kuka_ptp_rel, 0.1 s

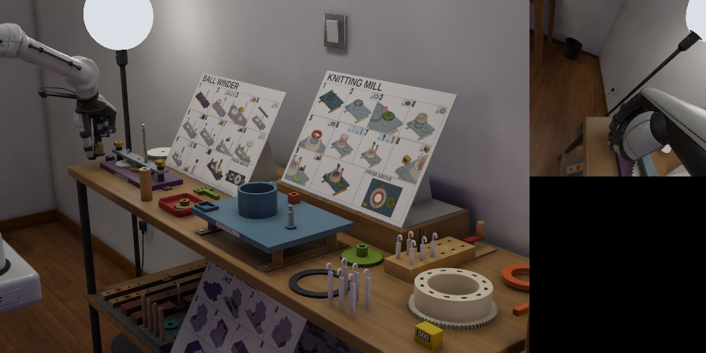R joints -31 6 109 17 40 -53, 516 359 50, 0 0 -100, 56 83 0, 11, tips 22 50 176, 33 83 178, 9 83 178, -14 60 80, -31 59 73. Torso joints 289. Base. Camera -296 -1737 638, 54 79 -30, 82 -57 -2

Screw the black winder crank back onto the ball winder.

PTP_REL {A1 0.33, A2 -1.87, A3 0.97, A4 -3.27, A5 -0.35, A6 5.89}
GRIP(0.0)
